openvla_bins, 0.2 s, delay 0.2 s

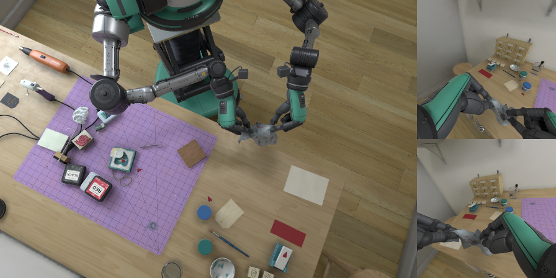R 130 -29 898, 70 46 54, -39 89 -25, 0, tips 11 42 124, 23 48 125, 6 45 62, -10 43 56, -22 42 51. L 202 -34 853, -53 51 68, -51 -83 22, 0, tips 15 -37 126, 17 -50 125, 6 -45 63, -10 -43 56, -22 -42 51. Camera 1046, 0 -27 -96

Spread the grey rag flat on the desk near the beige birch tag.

127 129 127 128 128 126 0 128 128 128 128 128 128 128 128 128 128 128 128 128 128 128 127 129 125 128 128 127 0 128 128 128 128 128 128 128 128 128 128 128 128 128 128 128
